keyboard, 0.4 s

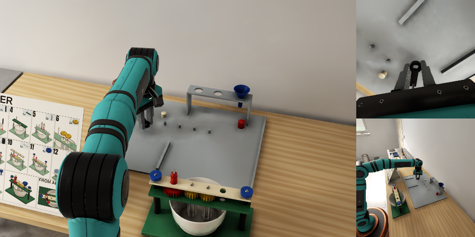R -103 891 1094, 0 100 0, -69 0 -73, 24. Base. Camera 1801, 0 62 78, 100 0 0

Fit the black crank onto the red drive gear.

> d12 r25 s43 e25 x5
